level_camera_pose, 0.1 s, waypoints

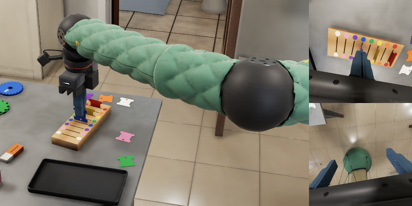R 165 472 1388, 0 100 0, 6 0 100, 110. L -151 711 1059, 0 100 0, 37 0 93, 0. Camera 772, 2 54 84, 100 -5 0
R541618597500600500506500600110 L462678515500600500537500593000

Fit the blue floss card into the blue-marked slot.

L462679515500600500538500593000
